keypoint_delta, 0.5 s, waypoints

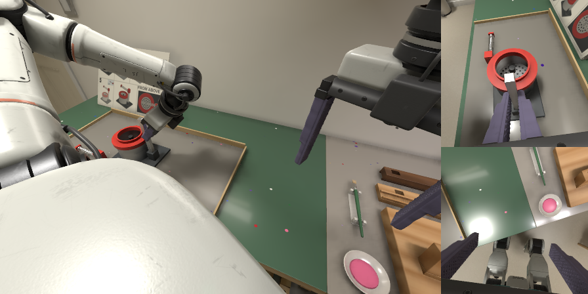R 182 215 161, 0 100 0, 64 0 -77, 128. L -229 361 454, -61 75 26, 39 -1 92, 13. Base. Camera 493, 0 67 74, 100 0 0

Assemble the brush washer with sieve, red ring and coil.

R500501501500499500500499500 L499503500513502527491502473 B500500500
